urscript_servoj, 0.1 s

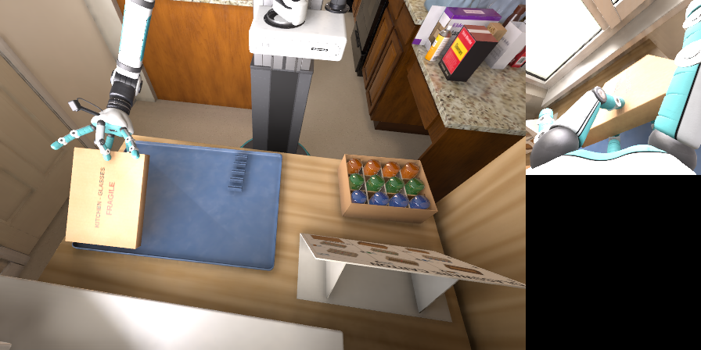R joints 52 58 91 113 54 30, 643 -443 1015, 94 1 -34, -34 -1 -94, 50, tips 0 16 129, 111 -36 129, 23 34 147, -22 36 147, -112 -36 129. Torso joints 806. Base. Camera 986 47 1552, -56 -6 -83, -14 99 2
servoj([0.9104, 1.0097, 1.5871, 1.9669, 0.9453, 0.5282])
rq_move(174)
set_thumb([0.000, 0.016, 0.129])
set_index([0.111, -0.036, 0.129])
set_middle([0.023, 0.034, 0.147])
set_ring([-0.022, 0.036, 0.147])
set_little([-0.112, -0.036, 0.129])
set_torso([0.806])
set_base([0.000, 0.000, 0.0000])

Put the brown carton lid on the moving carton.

servoj([0.9142, 0.9480, 1.6198, 1.9412, 0.9365, 0.5637])
rq_move(199)
set_thumb([0.000, 0.029, 0.114])
set_index([0.111, -0.036, 0.130])
set_middle([0.021, 0.019, 0.143])
set_ring([-0.017, 0.022, 0.144])
set_base([0.000, 0.000, 0.0001])
